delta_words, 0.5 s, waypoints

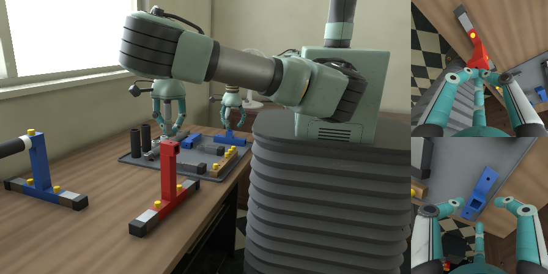R 123 386 1348, 0 100 0, 39 0 92, 62, tips 0 -39 146, 34 19 147, -33 19 147. L -92 246 783, 0 100 0, -89 0 46, 0, tips 0 4 146, 6 -5 146, -6 -5 146. Base. Camera 1280, 1 32 95, 100 -2 0

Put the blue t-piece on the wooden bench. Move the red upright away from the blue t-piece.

R right 1 down 22 tipaway 0t500500500i499500500m500500500 L left 1 near 1 tipaway 0 open 12t500512501i509494502m491494502 B500500500
